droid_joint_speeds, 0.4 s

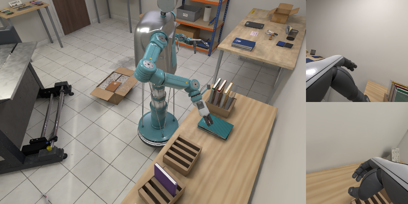R joints 59 98 -82 118 26 -61 134, 393 -569 272, 44 1 -90, 22 -97 10, 25, tips 15 26 124, 24 66 125, 7 67 125. L joints -40 32 8 138 59 -12 29, 336 207 293, 47 -78 -41, -88 -35 -33, 96, tips 15 12 123, 21 -106 124, 4 -106 125. Torso joints 440. Base. Camera 233 -1302 1093, -16 70 -70, 98 20 -2

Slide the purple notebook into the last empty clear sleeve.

[0.14, 0.24, -0.21, -0.36, 0.21, 0.24, 0.04, 0.74, 0.000, 0.000, 0.000, 0.000, 0.000, 0.000, 0.000, 0.000, 0.000, 0.00, 0.00, 0.00, 0.00, 0.00, 0.00, 0.00, 0.00, 0.000, 0.000, 0.000, 0.000, 0.000, 0.000, 0.000, 0.000, 0.000, -0.001, 0.000, 0.000, 0.000]
